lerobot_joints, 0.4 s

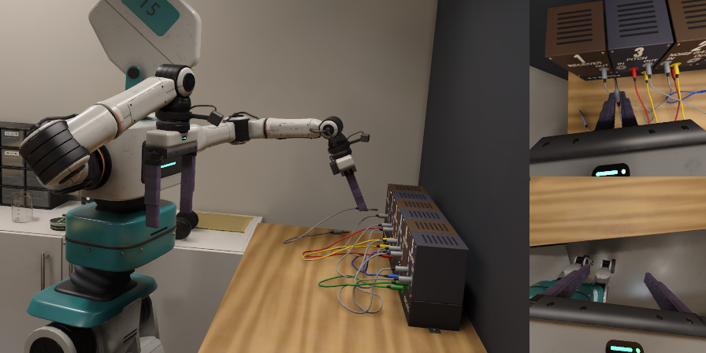R joints 113 57 -71 129 -54 110 -100, 280 -221 244, 0 0 -100, 0 -100 0, 128. L joints 117 82 -111 84 -95 72 -161, 511 590 132, 42 12 -90, 29 -96 0, 12. Torso joints 387. Base. Camera 849 -1319 552, -32 93 -18, 94 34 6
{"right_j1.pos": 113.2, "right_j2.pos": 57.3, "right_j3.pos": -71.3, "right_j4.pos": 128.9, "right_j5.pos": -54.4, "right_j6.pos": 109.9, "right_j7.pos": -99.8, "right_grip.pos": 100, "left_j1.pos": 117.0, "left_j2.pos": 82.5, "left_j3.pos": -110.9, "left_j4.pos": 84.5, "left_j5.pos": -95.3, "left_j6.pos": 71.8, "left_j7.pos": -160.9, "left_grip.pos": 10, "t1.pos": 387.0, "forward.pos": 0.0, "left.pos": 0.0, "turn_left.pos": 0.0}

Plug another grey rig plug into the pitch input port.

{"right_j1.pos": 113.1, "right_j2.pos": 57.4, "right_j3.pos": -71.2, "right_j4.pos": 128.9, "right_j5.pos": -54.4, "right_j6.pos": 109.9, "right_j7.pos": -99.9, "right_grip.pos": 100, "left_j1.pos": 114.8, "left_j2.pos": 77.9, "left_j3.pos": -115.1, "left_j4.pos": 80.2, "left_j5.pos": -92.0, "left_j6.pos": 65.1, "left_j7.pos": -163.5, "left_grip.pos": 0, "t1.pos": 387.1, "forward.pos": 0.0, "left.pos": 0.0, "turn_left.pos": 0.0}
